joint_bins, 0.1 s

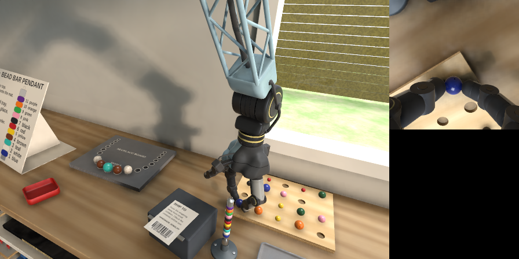R joints 16 54 2 91 -2 35 -70, 767 -176 37, 0 1 -100, 53 85 1, 19, tips 0 -23 176, 30 119 162, 0 19 178, -30 120 161. Torso joints 633. Camera 277 -290 480, 79 42 -44, 48 -88 3

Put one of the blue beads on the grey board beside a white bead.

128 127 128 128 128 129 128 7 128 128 128 128 127 129 128 127 128 128 127 129 128
